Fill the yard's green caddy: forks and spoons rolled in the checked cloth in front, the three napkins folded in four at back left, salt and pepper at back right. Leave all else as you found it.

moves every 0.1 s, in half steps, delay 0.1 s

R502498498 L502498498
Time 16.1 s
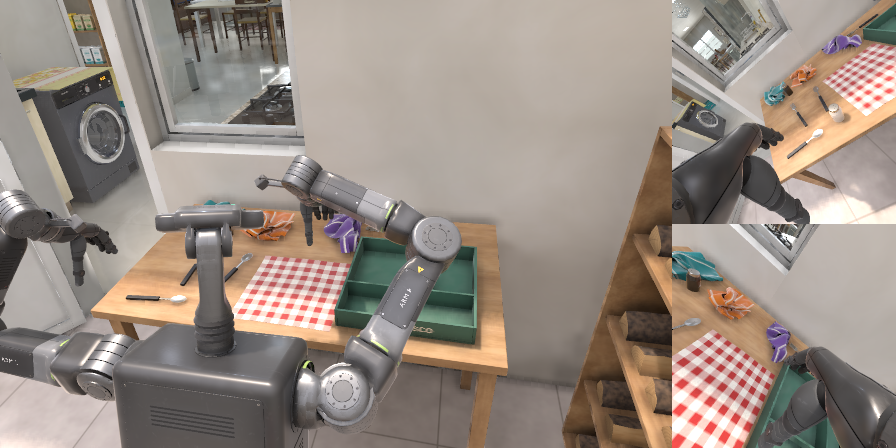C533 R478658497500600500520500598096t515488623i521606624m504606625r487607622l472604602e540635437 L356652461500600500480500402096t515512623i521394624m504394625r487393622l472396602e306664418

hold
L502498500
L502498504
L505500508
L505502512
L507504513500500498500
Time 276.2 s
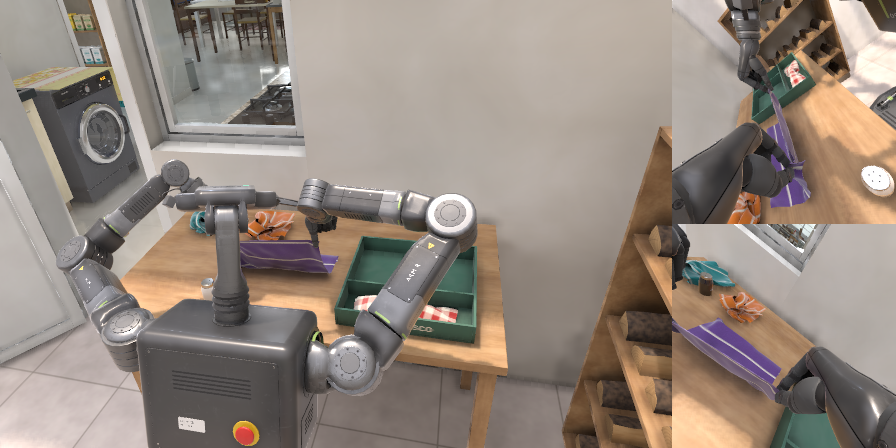C533 R476674504491600503511498599000t513541625i517550625m507545563r490543556l478541551e550626443 L416675516503600503401503511000t516460623i517446624m507455563r490457556l478458551e337662478

R498516478498500498500 L496516478496502504500
R496512482 L498514482
R497510484498500498500 L499510486
R499506490 L499506490
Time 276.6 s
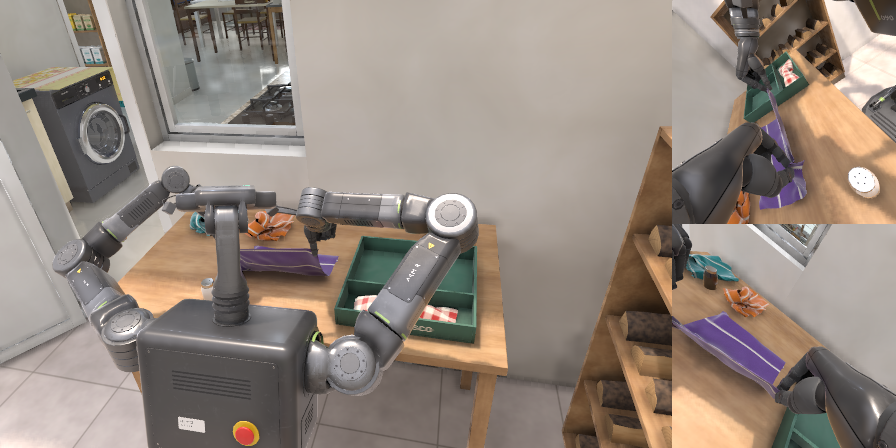C533 R475678500491600502512499599000t513541625i517550625m507545563r490543556l478541551e550625442 L415679512501600501401500511000t516460623i517446624m507455563r490457556l478458551e335663477

hold
hold
hold
R502492504 L502490504
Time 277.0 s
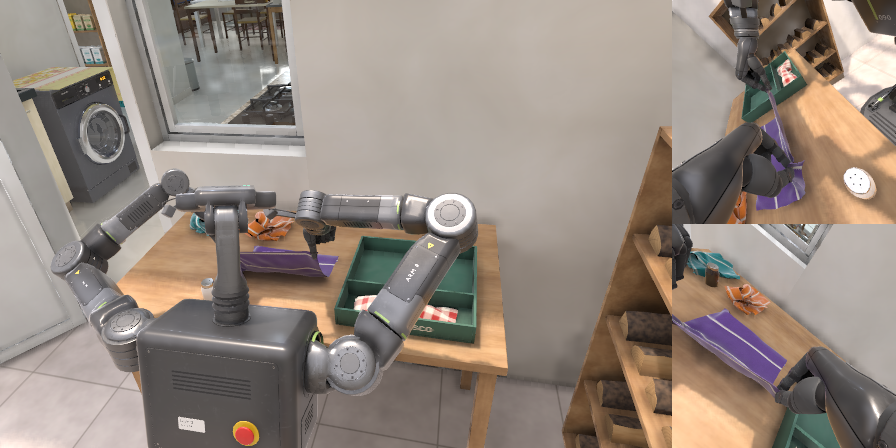C533 R475679499492600501511500599000t513541625i517550625m507545563r490543556l478541551e550625443 L415680511501600501401500511000t516460623i517446624m507455563r490457556l478458551e334664476

R505484510 L505484510502500500500
R505478516 L507476515504500498500
R508474519 L507474517506500498500
R508470521 L506470522506498496500
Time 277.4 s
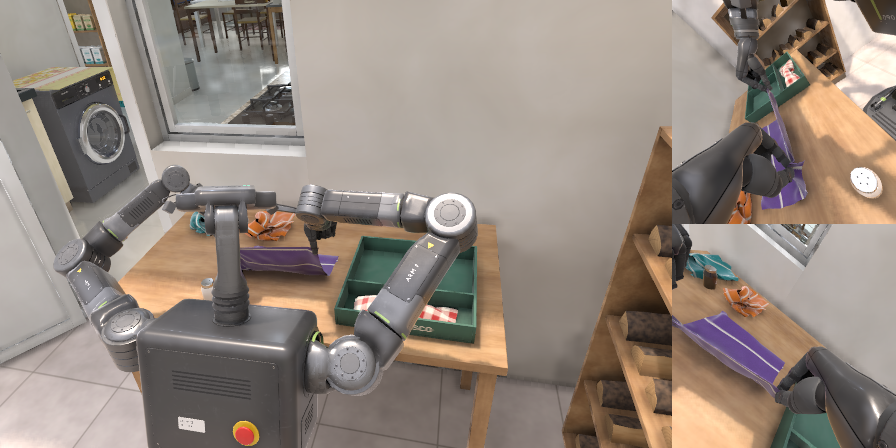C533 R476676502492600501512500599000t513541625i517550625m507545563r490543556l478541551e550625443 L416677514501600502401501511000t516460623i517446624m507455563r490457556l478458551e336663478

R508466525 L506466524506498496500
R509464529 L508464527508498495500
R511464531 L510464529508498495500
R513462533 L511462533508498495500
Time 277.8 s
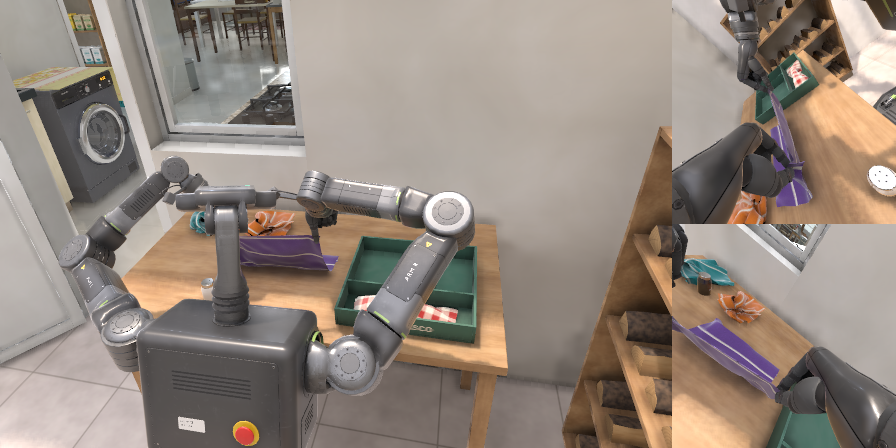C533 R477670507492600501511500599000t513541625i517550625m507545563r490543556l478541551e549625443 L417671519504600506401504510000t516460623i517446624m507455563r490457556l478458551e338661480

R513460535 L511460535508498495500e521480514
R513458539e485492507 L511458537510498495500e523476514
R513460541e483490507 L513458539510498495500
R514458543 L513456541509498493500
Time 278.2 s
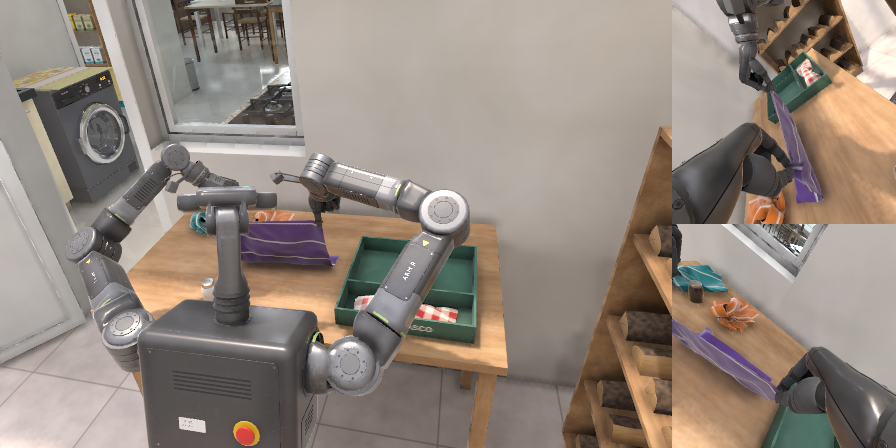C533 R479663515492600501511500599000t513541625i517550625m507545563r490543556l478541551e547624444 L419664527507599511401506509000t516460623i517446624m507455563r490457556l478458551e342657482

R514460543 L514460543509496493500
R514462545 L514462543509496493500
R516462547 L514462543512498495500
R516462547 L514462543512498495500
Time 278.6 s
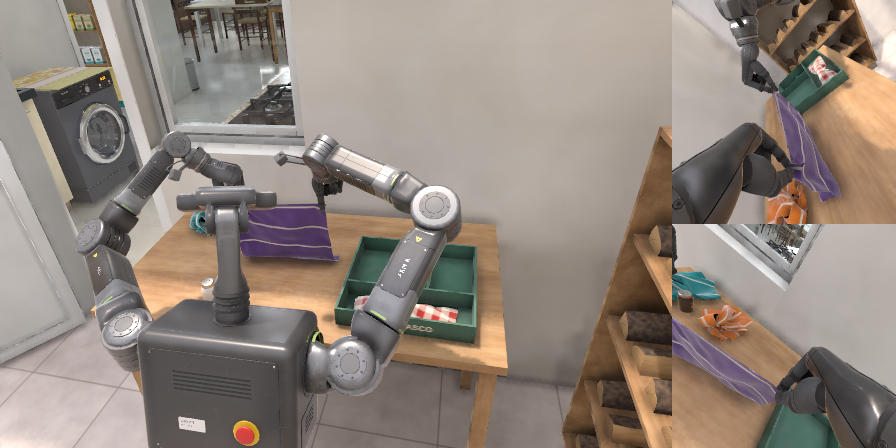C533 R482655525492600501511500599000t513541625i517550625m507545563r490543556l478541551e542623447 L422656537512598518401511508000t516460623i517446624m507455563r490457556l478458551e349653486

R516464545 L514464545510498495500
R514466543 L516466543509496493500
R516468545 L516470543509498493500
R514472543e467498519 L513472541510498495500
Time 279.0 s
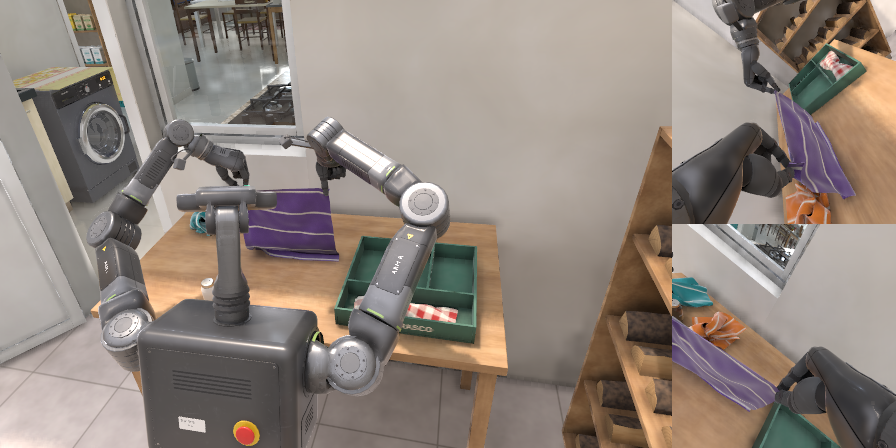C533 R485649533492600501511500599000t513541625i517550625m507545563r490543556l478541551e538623450 L424650545515596523401514507000t516460623i517446624m507455563r490457556l478458551e355651488

R513474541 L513472541508498495500
R513476537 L513476537508498495500
R513478535 L513478535508498495500
R513482533 L511480531508498495500
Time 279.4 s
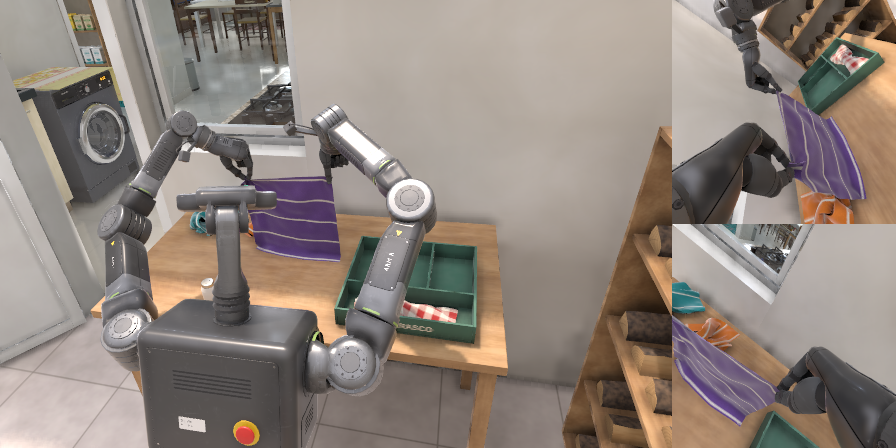C533 R487644542492600501511500599000t513541625i517550625m507545563r490543556l478541551e530622455 L427645554518594528402517507000t516460623i517446624m507455563r490457556l478458551e363647491

R510484529 L510482527506498498500
R510486523 L508486521506498498500
R507488517 L507490515
R504494504 L502494504
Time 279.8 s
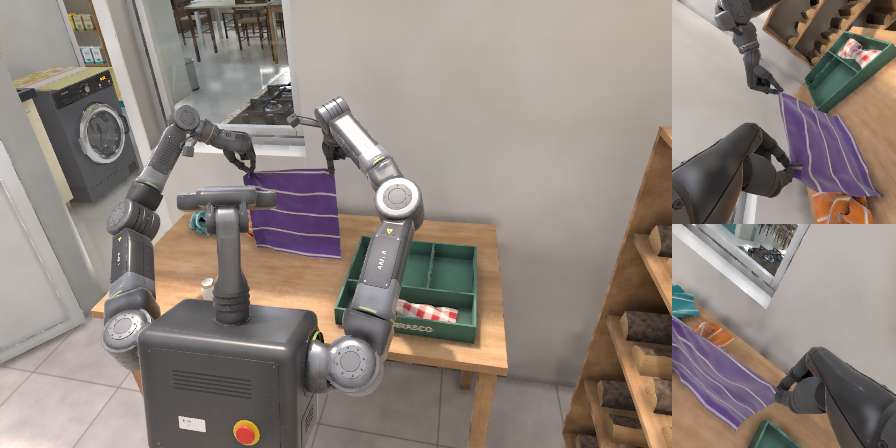C533 R489642547492600501511500599000t513541625i517550625m507545563r490543556l478541551e526623457 L428643559520593531402519506000t516460623i517446624m507455563r490457556l478458551e367645492

R499498490 L501496492e494498495
R498500478 L498500480
R496500474 L496500472
R495502470 L495502468
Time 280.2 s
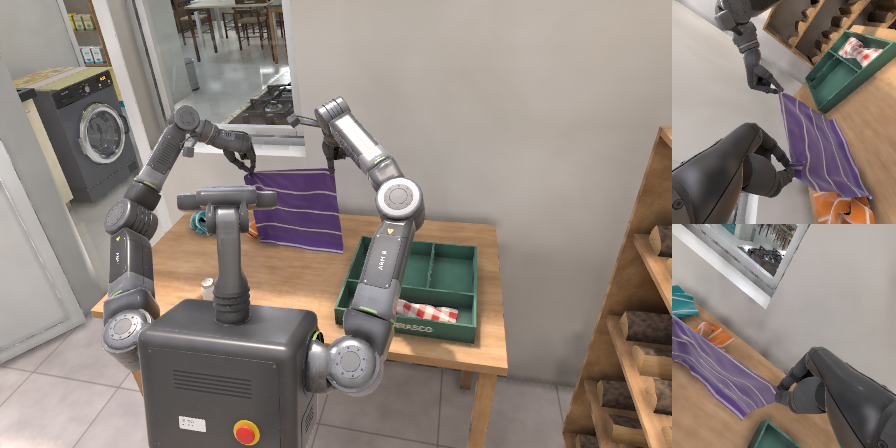C533 R489642545492600501512500599000t513541625i517550625m507545563r490543556l478541551e528623456 L428643557519593532402518506000t516460623i517446624m507455563r490457556l478458551e364645491

R493504468 L493504466
R495504464e523492482 L495506464
R495504462 L493506462
R495504462 L493504462
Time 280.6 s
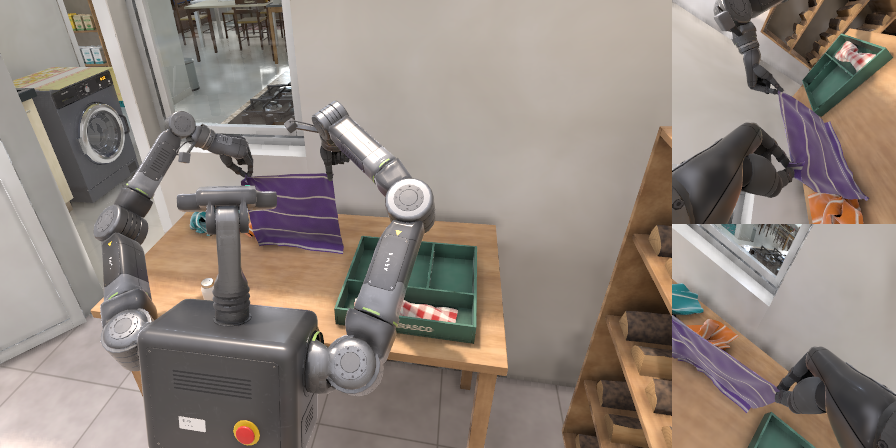C533 R487643539492600502512499599000t513541625i517550625m507545563r490543556l478541551e532621453 L427644551519593532402518506000t516460623i517446624m507455563r490457556l478458551e358648489

R495506462 L493504464
R495506464 L495506466
R495508466 L495508466
R495508468 L495508468
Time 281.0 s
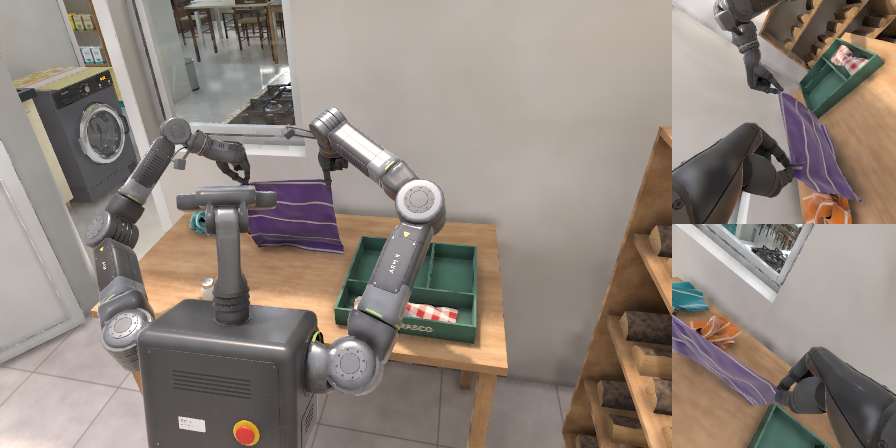C533 R486644533492600501512499599000t513541625i517550625m507545563r490543556l478541551e536621450 L426646545520593532402519506000t516460623i517446624m507455563r490457556l478458551e354650488

R496506472 L496506472
R496504476 L496506476
R496504482 L498504480
R499502488
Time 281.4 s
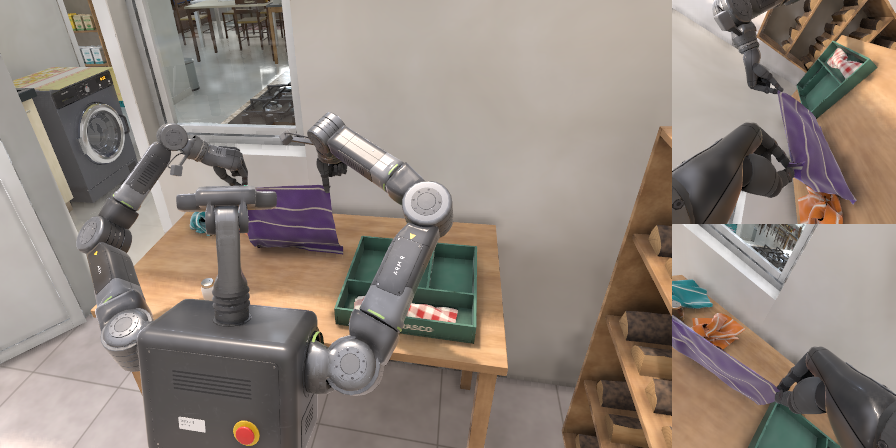C533 R485646528492600501512500599000t513541625i517550625m507545563r490543556l478541551e539621448 L425648540520593532402519506000t516460623i517446624m507455563r490457556l478458551e349652486

hold
hold
hold
hold
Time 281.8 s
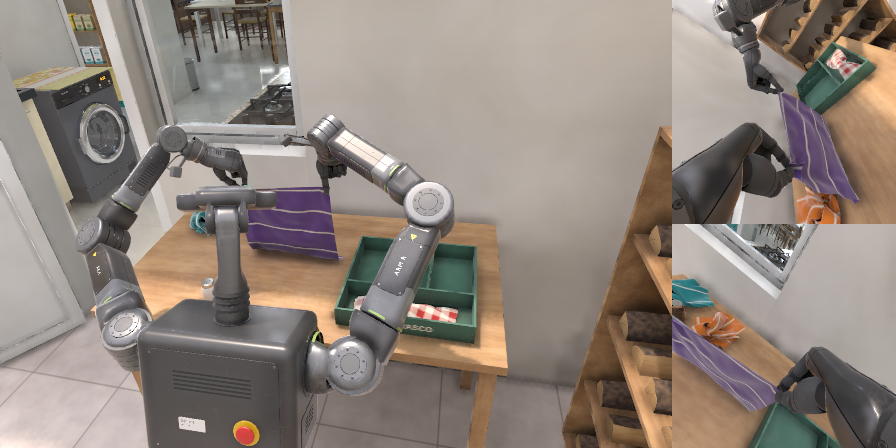C533 R485646528492600501512500599000t513541625i517550625m507545563r490543556l478541551e540621448 L425648540520593532402519506000t516460623i517446624m507455563r490457556l478458551e348652485

hold
hold
L500498496
R499504492 L499502492
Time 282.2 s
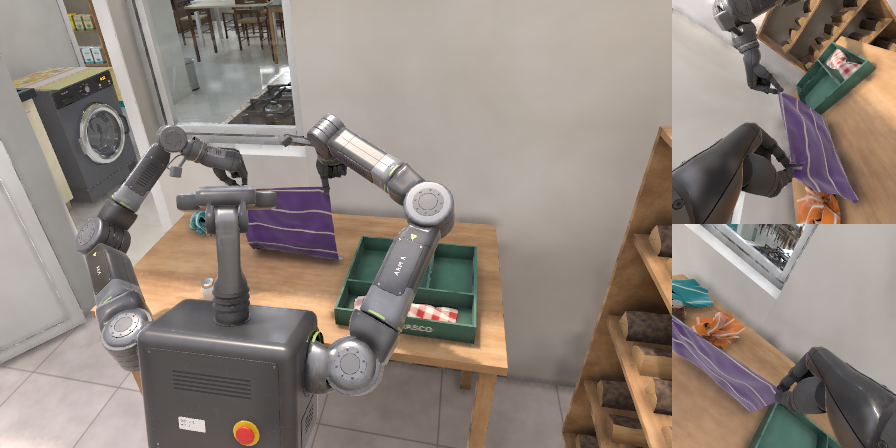C533 R485646528492600501512500599000t513541625i517550625m507545563r490543556l478541551e540621448 L425648540520593532402519506000t516460623i517446624m507455563r490457556l478458551e348652485

R499510486 L499508488498500502500
R498514480 L498514482496500502500
R496518478 L498518478494502504500
R496522474e513502491 L496520474492502505500
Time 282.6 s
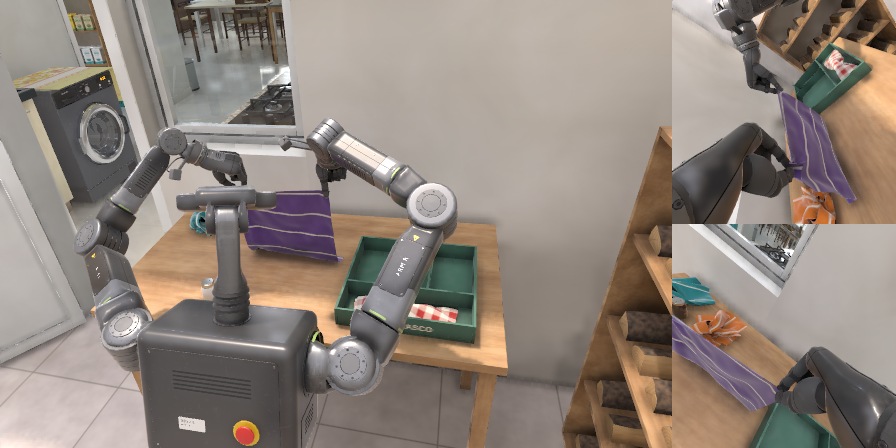C533 R485649525492600501512500599000t513541625i517550625m507545563r490543556l478541551e541621447 L424650538519593530402518506000t516460623i517446624m507455563r490457556l478458551e347653485

R496524472e515502489 L496522472492502505500
R495526468e515502489 L495526470490502505500
R495528468 L497530468491502507500
R495530466 L495532468491504507500e485506491
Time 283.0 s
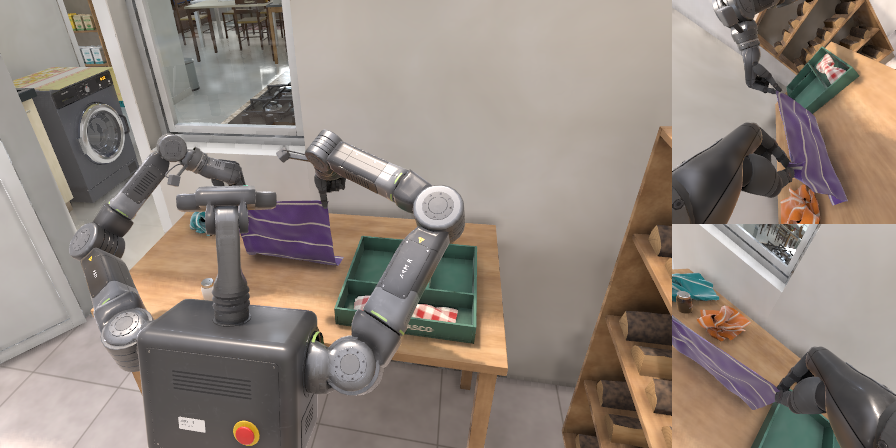C533 R483654520492600501512500599000t513541625i517550625m507545563r490543556l478541551e544622445 L423655532516596525401515506000t516460623i517446624m507455563r490457556l478458551e345655484

R495532464 L495532466491504507500
R493534460 L495532464489504507500
R493534460 L495532462489502507500
R493536460 L495534462489502507500
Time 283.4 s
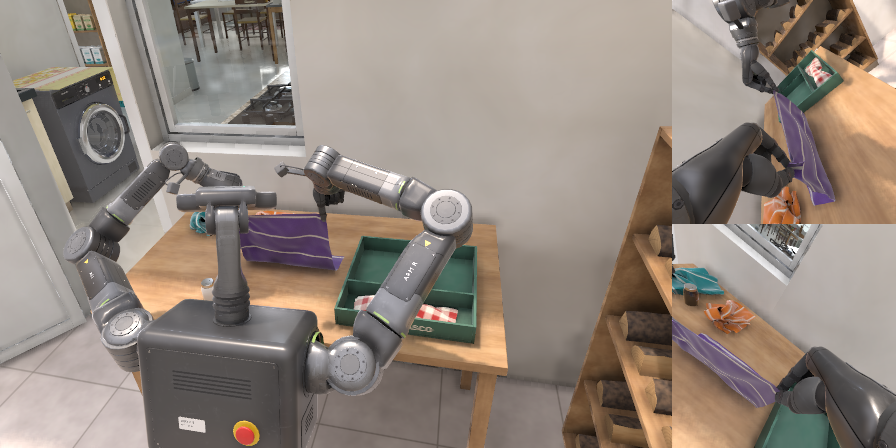C533 R482660514492600502511499599000t513541625i517550625m507545563r490543556l478541551e547623443 L422662526512598518401511508000t516460623i517446624m507455563r490457556l478458551e342657482

R495536462 L493536462491502507500
R495534462 L493534464491504507500
R493534462 L495534464491504507500
R493532464e509504493 L495532466491502507500
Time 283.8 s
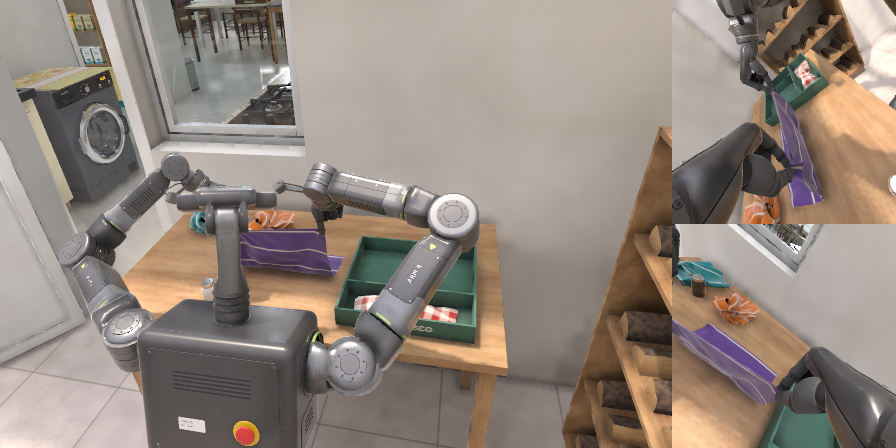C533 R481668507492600501512500599000t513541625i517550625m507545563r490543556l478541551e550625441 L420669519508599511401507509000t516460623i517446624m507455563r490457556l478458551e339660480

R495532466e507502493 L495530468491502507500
R495528468 L495528470491502507500
R495526470 L495526470491502507500
R496524472 L496524474493502507500
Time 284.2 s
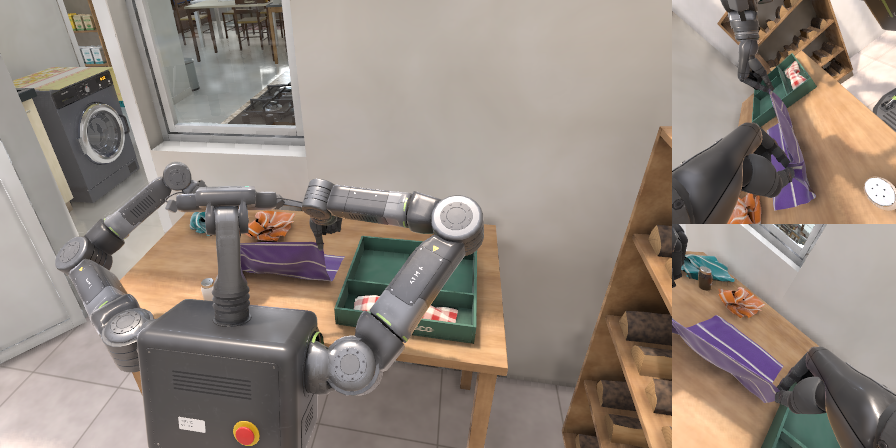C533 R479674501492600501511500599000t513541625i517550625m507545563r490543556l478541551e552625440 L419675513504600505401503510000t516460623i517446624m507455563r490457556l478458551e337662479

R496522476 L496520476494502504500
R496518480 L498516480494502504500
R499514484 L499512484
R499506488 L499506490
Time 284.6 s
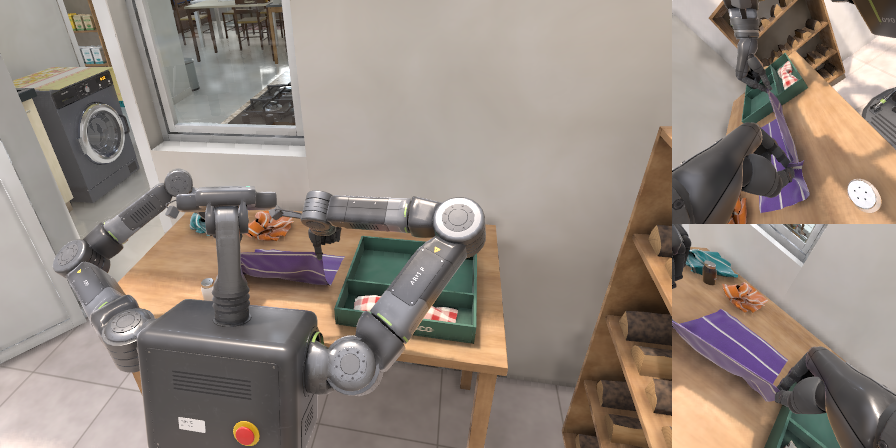C533 R479678497492600501512500599000t513541625i517550625m507545563r490543556l478541551e553626440 L418679509501600501401500511000t516460623i517446624m507455563r490457556l478458551e335663477

hold
hold
hold
R502498504 L504498504498500500500
R505498512498500500500 L505498510
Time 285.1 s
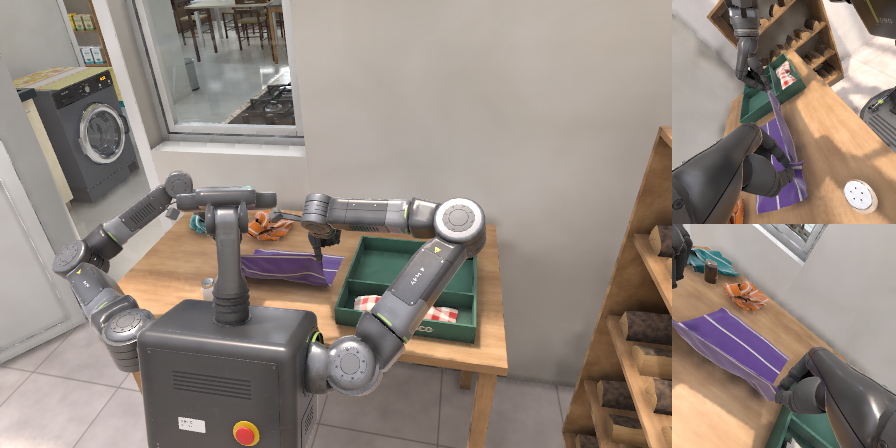C533 R478679496492600501512500599000t513541625i517550625m507545563r490543556l478541551e553627440 L418680508500600501401500511000t516460623i517446624m507455563r490457556l478458551e335664477

R507498517 L507498517
R508498521496502498500 L508498521
R508498525 L510498523498502500500
R510500527496502496500 L510498525e521494516
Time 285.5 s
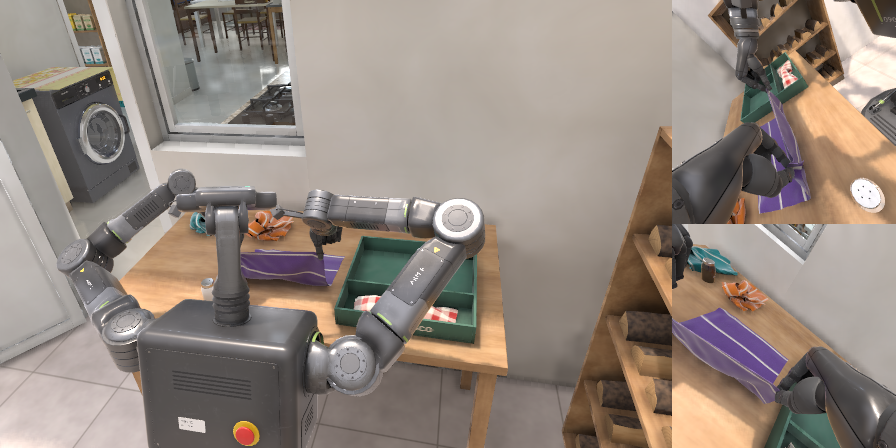C533 R480679500492600499512502599000t513541625i517550625m507545563r490543556l478541551e552627442 L419680512500600499401500511000t516460623i517446624m507455563r490457556l478458551e338664480

R511502531 L510500529e521494516
R511502533496500496500 L511500531498500502500
R511504535494500499500e489504515 L513504533
R513506537494502497500 L513506535498502500500
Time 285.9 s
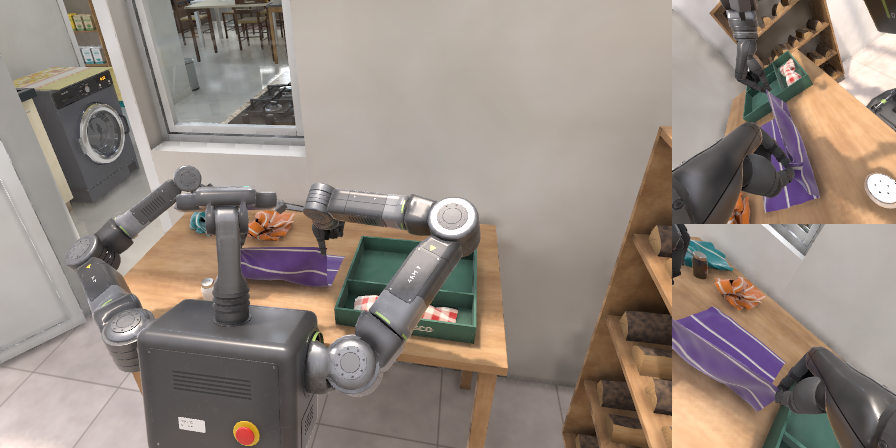C533 R481680505494600497513504599000t513541625i517550625m507545563r490543556l478541551e551628444 L421681517500600498401500512000t516460623i517446624m507455563r490457556l478458551e341663482

R513510539494502497500 L513508537498502500500
R513512539496502496500 L513510537
R513514541494502497500 L513512539498500500500
R513514541494502497500 L513514539498500500500
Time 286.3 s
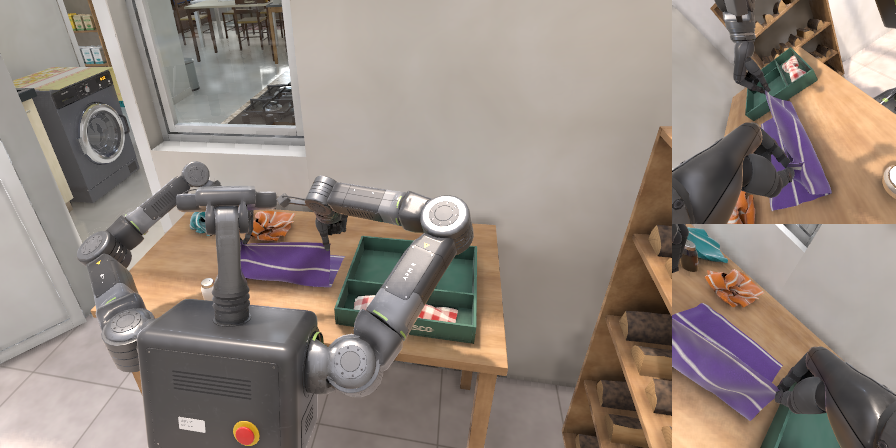C533 R484682514496600492514509599000t513541625i517550625m507545563r490543556l478541551e548630448 L424683525500600496401500513000t516460623i517446624m507455563r490457556l478458551e348663487

R513518541494502497500 L513516539498502502500
R515520541494502497500 L513518539498502502500
R513522539494502497500e478514526 L515520537496502500500
R513522539494502497500e476510524 L513522535
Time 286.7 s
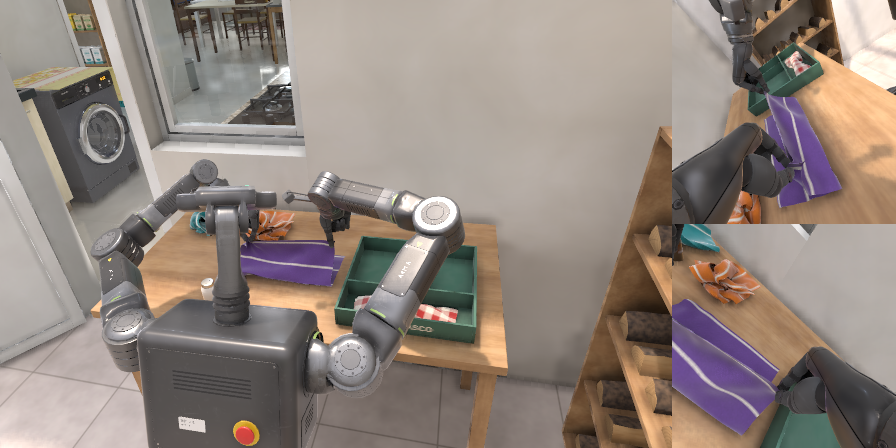C533 R486685521498599487515513598000t513541625i517550625m507545563r490543556l478541551e545632452 L426686532499600494401500514000t516460623i517446624m507455563r490457556l478458551e353664490

R511524537496500496500 L513524535498500500500
R511528535496502496500 L513524533498500502500
R511528533494502497500 L513526531498502502500
R511528531494502497500 L510526529498502500500
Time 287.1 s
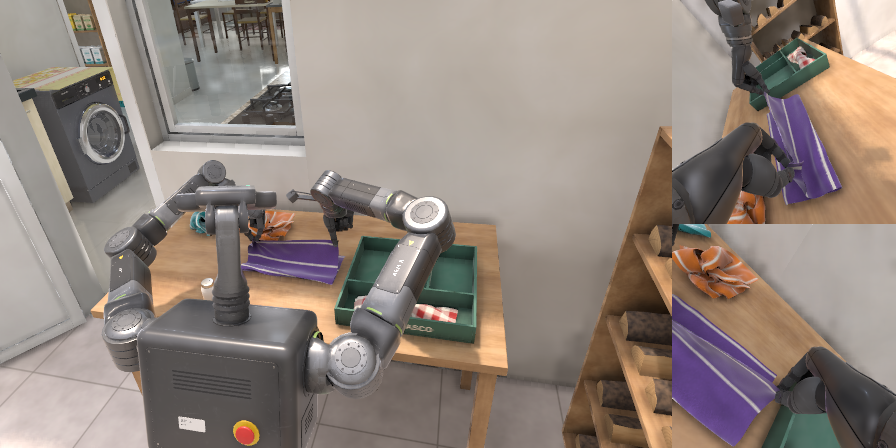C533 R488690529501599483516516597000t513541625i517550625m507545563r490543556l478541551e541635456 L428691540499600491401500515000t516460623i517446624m507455563r490457556l478458551e360665493

R510528527494500497500 L508528527498502500500
R510530525496500496500 L510528523
R508530521496502498500 L510528519498500502500
R508530519496502498500 L507526517498500502500
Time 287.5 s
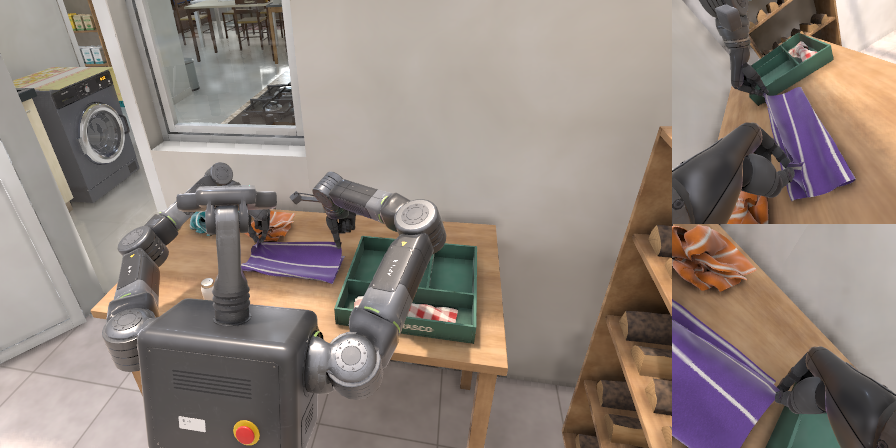C533 R491697535503598478518521596000t513541625i517550625m507545563r490543556l478541551e536640461 L430697546498599489401500516000t516460623i517446624m507455563r490457556l478458551e368667495

R505528516496502498500 L505526516
R505526514496502496500 L505526512498500500500
R505524512 L505524510e525502506
R503522508498500498500 L504520506498502500500e522502504
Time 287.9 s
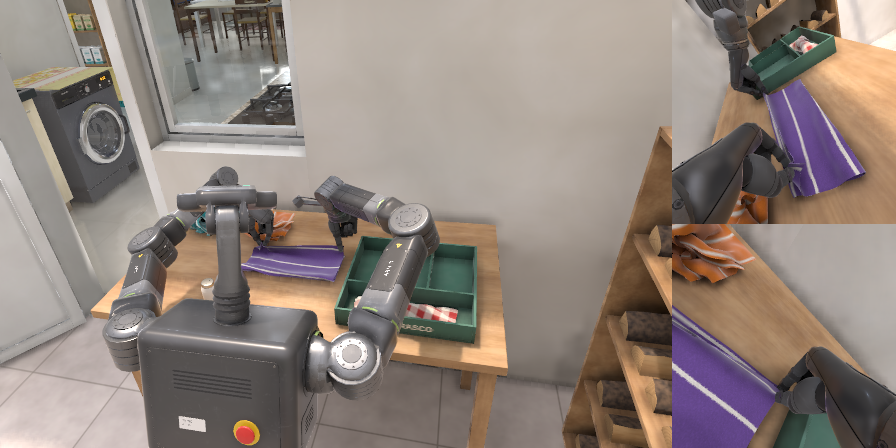C533 R492702538504597475519523595000t513541625i517550625m507545563r490543556l478541551e534643463 L431702549498599488401500516000t516460623i517446624m507455563r490457556l478458551e372669496

R502518506498500498500 L502516504e520502504
R502514504496500498500 L502514502
R502508502 L500508502
L502502498
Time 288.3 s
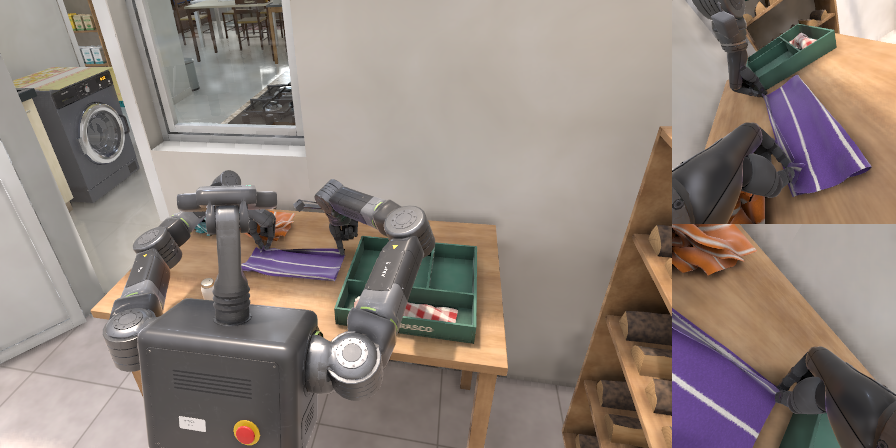C533 R492706540505596473519525595000t513541625i517550625m507545563r490543556l478541551e532645465 L431706550497599487401500517000t516460623i517446624m507455563r490457556l478458551e374669497

hold
hold
hold
R499492492502500500500 L499490492
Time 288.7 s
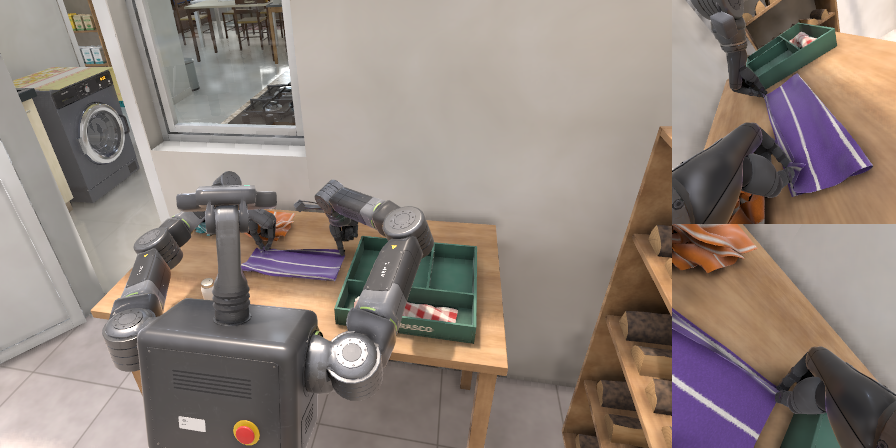C533 R492707540505596473519526595000t513541625i517550625m507545563r490543556l478541551e532645465 L432707550497599487401500517000t516460623i517446624m507455563r490457556l478458551e374669497

R497482486 L497482484
R496472478504500502500 L494472474502498500500
R496466474504502502500e515480485 L493468468504498500500
R495464468506502503500e515474485 L493464462504498498500
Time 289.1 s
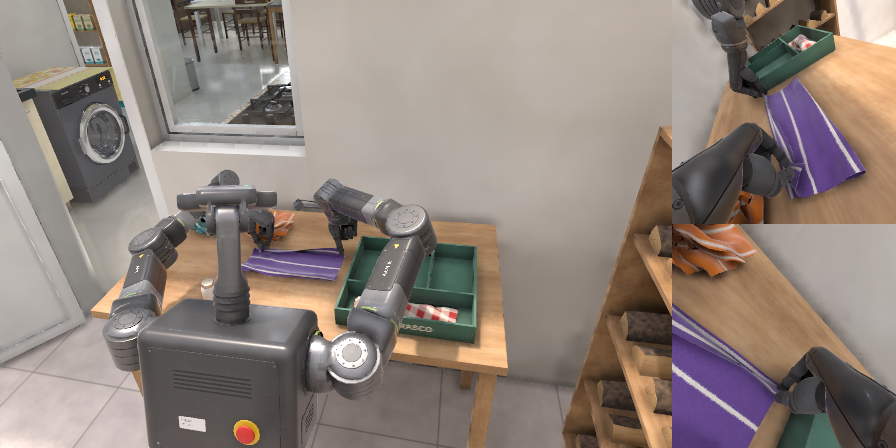C533 R491703537505597475520524595000t513541625i517550625m507545563r490543556l478541551e534643463 L431703547497599488401499516000t516460623i517446624m507455563r490457556l478458551e369669495

R493462464506500501500 L491462461506498498500
R493460460506500501500 L488462455
R490458457506500501500 L488462451506498499500
R490458453506502503500 L487464447506498499500
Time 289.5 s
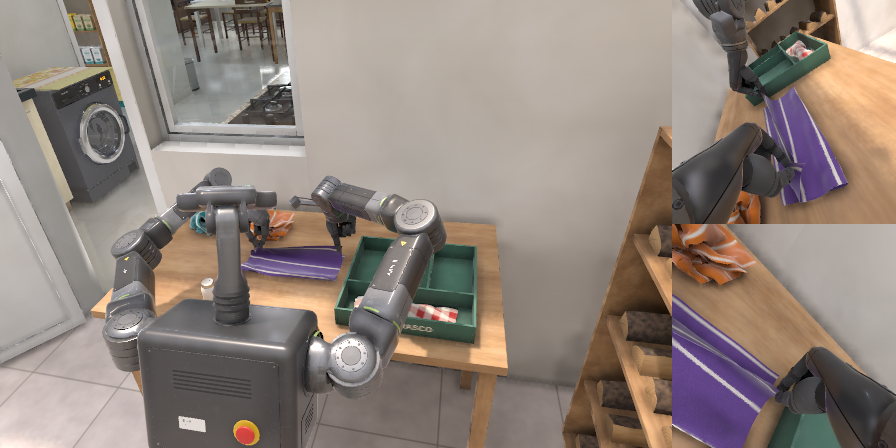C533 R490697531504598479520520596000t513541625i517550625m507545563r490543556l478541551e537638460 L429697540499600491401500515000t516460623i517446624m507455563r490457556l478458551e362668493

R488460449506502503500 L487464445506498499500e450488478
R487462447506500503500 L487466443504498498500
R487464447506500503500e520476472 L487470445504498498500
R489466447506500503500e518476472 L485476445504498500500
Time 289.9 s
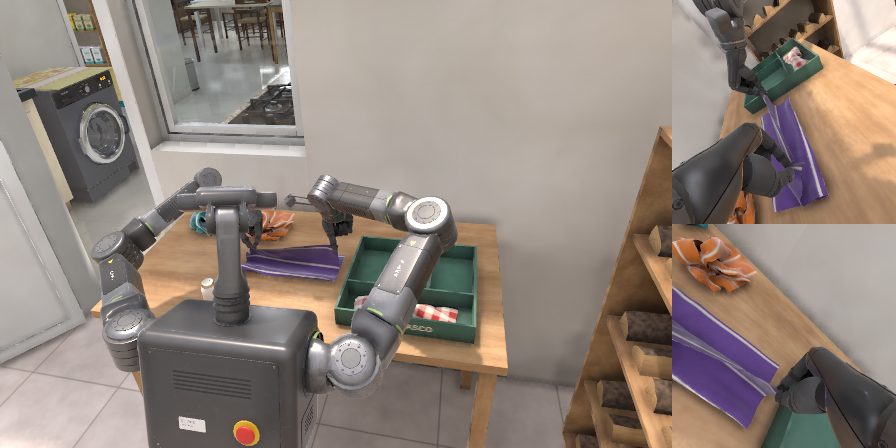C533 R487689521501599484520516597000t513541625i517550625m507545563r490543556l478541551e543632453 L426690529500600496401500514000t516460623i517446624m507455563r490457556l478458551e349666488

R487470447506500501500e516476473 L485478447506498499500
R488474449506500501500 L488482453504498500500
R488476451506502501500 L490482459504498498500
R490478455506502503500 L491486465
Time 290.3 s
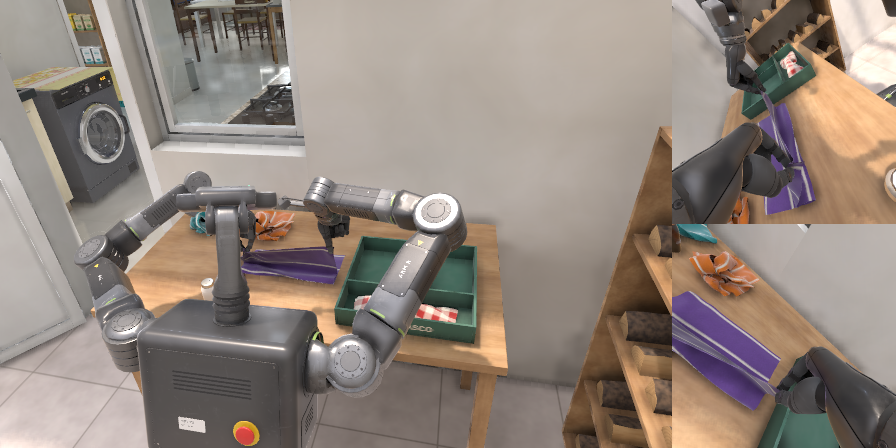C533 R485685512500599488520512597000t513541625i517550625m507545563r490543556l478541551e546629449 L424687521500600499401500512000t516460623i517446624m507455563r490457556l478458551e344665484

R490482459 L493490470502498500500
R493486466504500502500 L497494486
R496490474 L502498504498500500500
R499494490500500500500 L505502518496502500500
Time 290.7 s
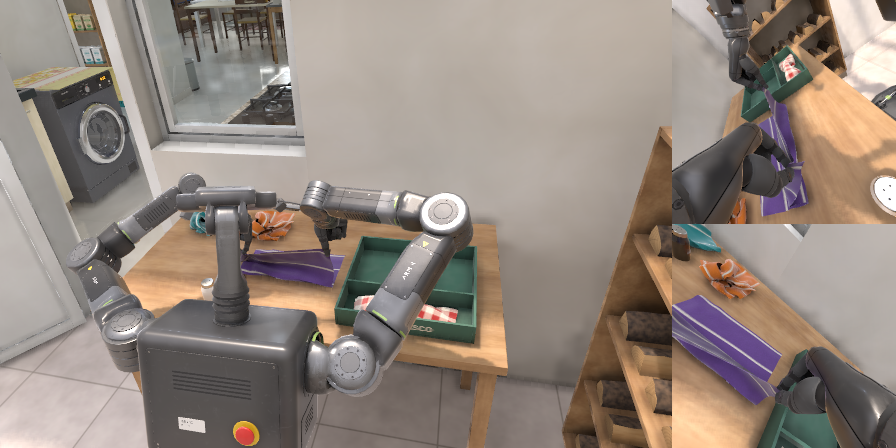C533 R483682505499600492520508598000t513541625i517550625m507545563r490543556l478541551e548626445 L423686517500600500401500511000t516460623i517446624m507455563r490457556l478458551e341665482

R503498508496500500500 L508504523494502502500
R506502520494500501500 L508506525494502502500
R508504525494500501500 L510508529494502502500
R509504529494500499500 L511510531492502501500
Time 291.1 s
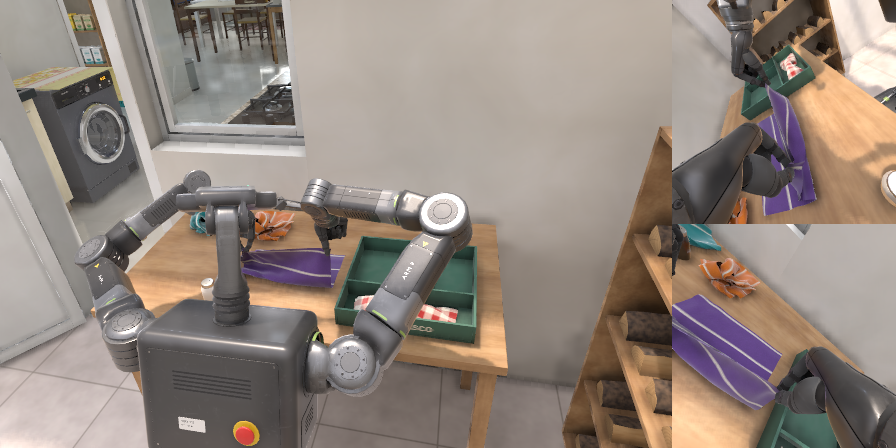C533 R484682507498599489520511597000t513541625i517550625m507545563r490543556l478541551e548627446 L424687521499600496401500513000t516460623i517446624m507455563r490457556l478458551e344665484

R511506533494498499500 L511512533492500501500
R511510535494498499500e486510519 L509514533492502503500
R511514537492500499500e484508519 L511516533492502503500
R511516539492500499500 L511518533492502503500
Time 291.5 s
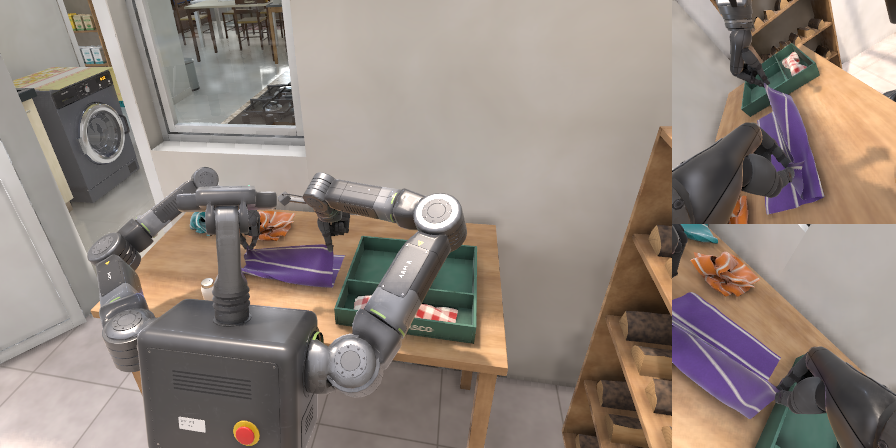C533 R486684515500599484520516597000t513541625i517550625m507545563r490543556l478541551e545629450 L426690529498599489401500514000t516460623i517446624m507455563r490457556l478458551e352667489

R512518541492500499500 L511522533492502503500
R511522539492498499500 L511524531492502503500
R511526539490500499500 L510526529492502503500
R511528537490500499500 L508526527492500501500
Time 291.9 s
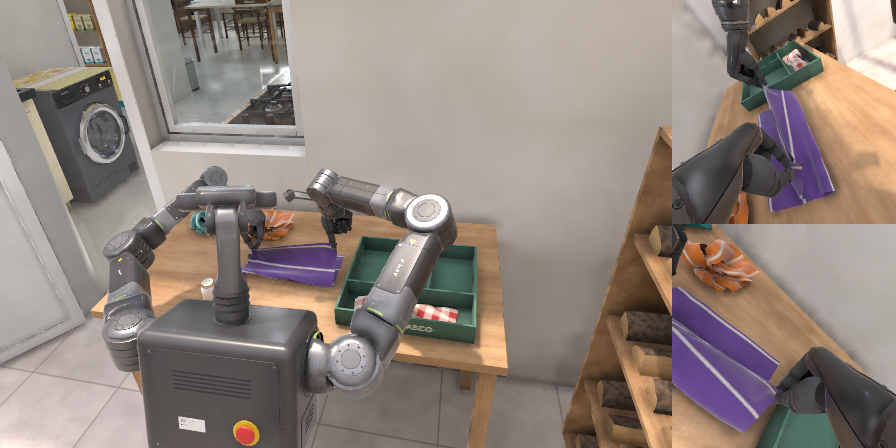C533 R487688522501598478519521596000t513541625i517550625m507545563r490543556l478541551e542632454 L428694535497599484401499515000t516460623i517446624m507455563r490457556l478458551e358667492

R509530537492500499500 L506528524492502501500
R509530535492498499500 L506526520494502502500
R509532533492498499500 L507526515494502502500e535502511
R508534527492500499500 L505524514494500502500e531502509
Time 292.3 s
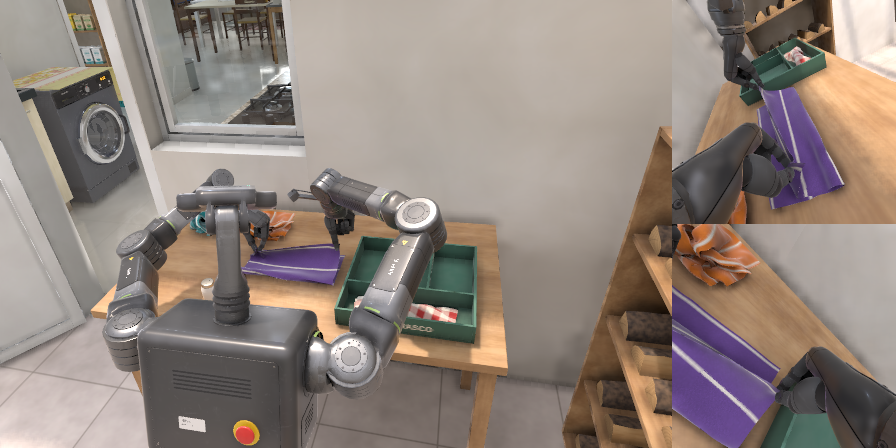C533 R489694529502596471519528594000t513541625i517550625m507545563r490543556l478541551e538636459 L429700539496598479401499516000t516460623i517446624m507455563r490457556l478458551e364669494

R508532523492500499500 L503522510494500501500e527504508
R506532522492500499500 L502518506
R506532520492500501500 L502514504498502500500
R503530514494500501500 L502508502
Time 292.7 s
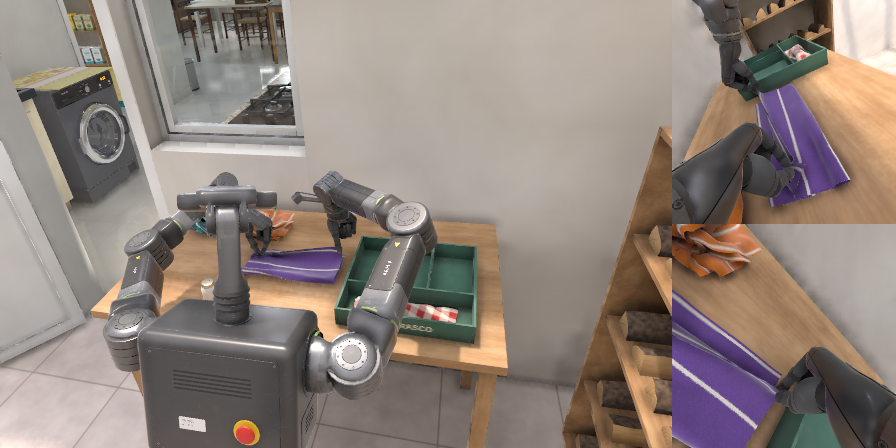C533 R490701534502594466519533592000t513541625i517550625m507545563r490543556l478541551e533641463 L429705541495597476401500517000t516460623i517446624m507455563r490457556l478458551e369670495

R505526510496500500500
R502522506496498498500
R502518504e483508511
R502510502e489504507
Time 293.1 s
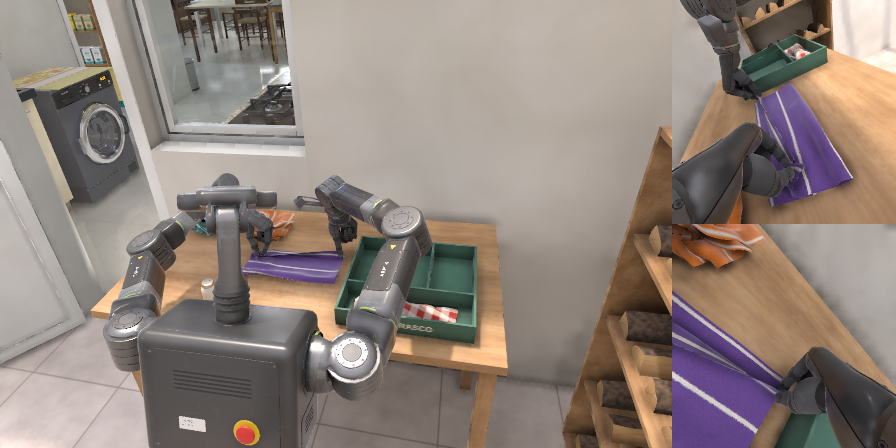C533 R491706536503592462519537591000t513541625i517550625m507545563r490543556l478541551e531645466 L430705542495597475401499517000t516460623i517446624m507455563r490457556l478458551e370670496

hold
hold
hold
L500498496498500500500
Rt504521492i503481491m500500501r500500501l500500501 Lt501486495i502513495m500500501r500500501l500500501
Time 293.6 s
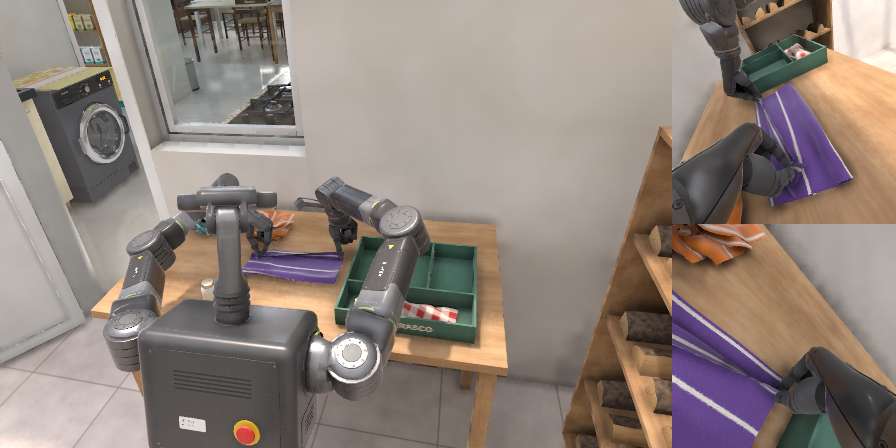C533 R491707536503592462519537591000t513541625i517550625m507545563r490543556l478541551e530645466 L430705542495597475401499517000t516460623i517446624m507455563r490457556l478458551e370670496

Rt503508496i501493496m500499505r500499502l500500503 Lt500496498i501504498m500501505r500502503l501501503
Rt502494499i498508500m500499509r500499505l501498507 Lt499507501i499493501m499501510r500501505l501502507
Rt502488500i498513500m499501508r500498505l500499505 Lt499512501i499489501m499500507r500501505l500501505
R500498498t503488500i498514501m499500506 Lt499513502i498488502m500500503l500501503
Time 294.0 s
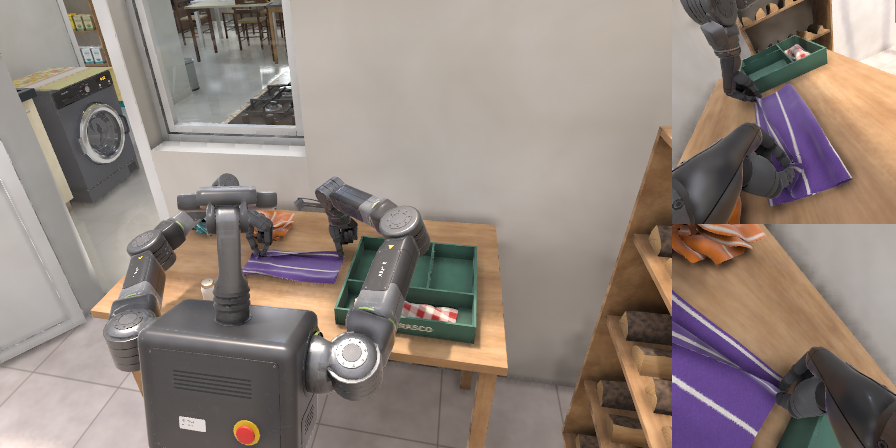C533 R491707536503592462519537591000t514537624i516556625m507544571r490542561l478540556e530645466 L430706542495597474401500517001t515465624i516441625m506456571r490459561l479460556e370670496

Ri499509500m500500502r500500502l500500502 Lt500507501i499494501m500500502r500500502l500500502
Rt500498500i499503500m500499501r500500502 Lt500502500m500500502r500500502
Rm500499501r500500502 Lm500500502r500500502l500500502
Ri500499500r500500502l501500501 Lm500500502r500500502
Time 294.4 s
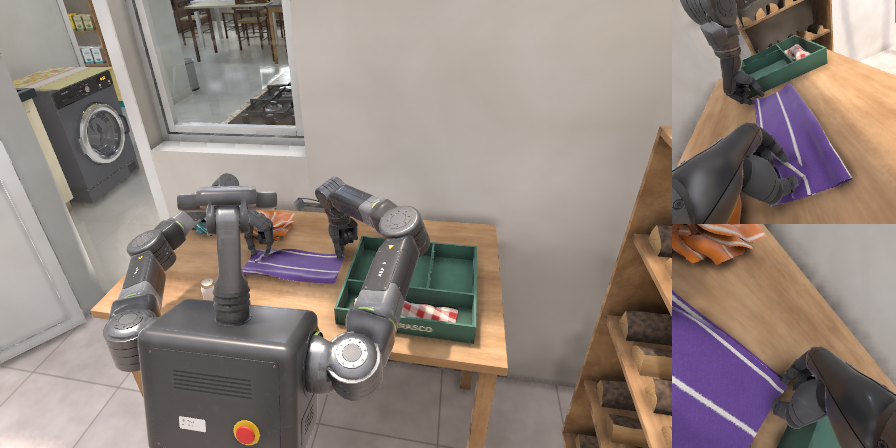C533 R491707536503592462519537591009t515530625i515564625m506544573r490541563l478540558e530645466 L429706542495597474401500517011t515472624i515434626m506456573r490459564l478460558e370670496

Rm500500501r500500502
Lr500501501
Rr500499501l500499501 Lr500501501
R502498500r500499501
R501498506
R501496516 L500496498
R502496524 L500492498
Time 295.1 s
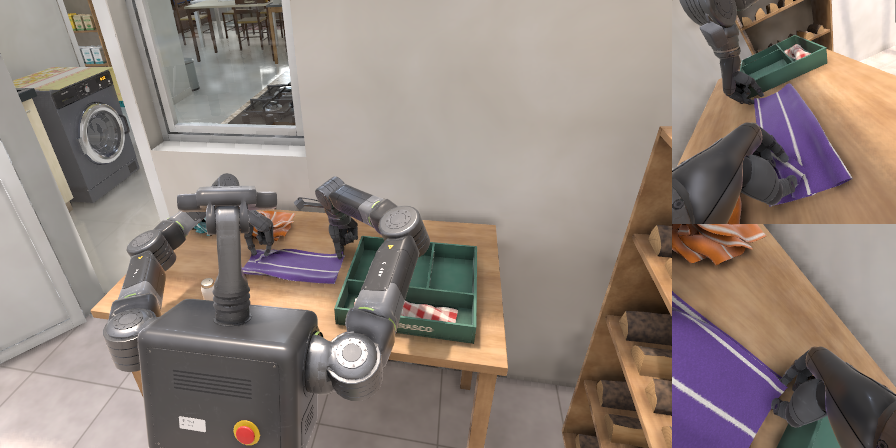C533 R491707537503592462519537591008t515530625i515563625m506544574r490540566l478539560e530646467 L430706542495597474401499517011t515472624i515434626m506457574r490460566l478461559e370670496

R502496528 L500486496
R503496532500500500500 L502480496
R500486526506498501500 L499478494
R497470510518494502500 L499476494
